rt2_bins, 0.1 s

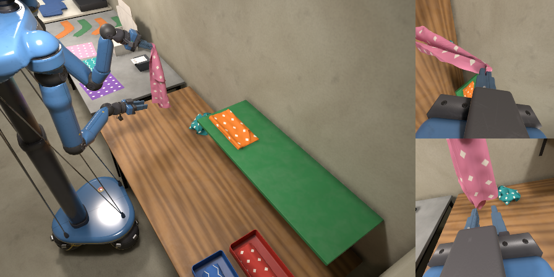R 483 3 233, 95 8 -29, 8 -100 -1, 30. L 571 17 582, 85 -7 -52, 51 -13 85, 2. Base. Camera 82 -1344 1348, 38 59 -72, 85 -52 2

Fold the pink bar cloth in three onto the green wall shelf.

0 129 128 125 128 120 122 173 128 123 129 128 127 128 254 128 128 128
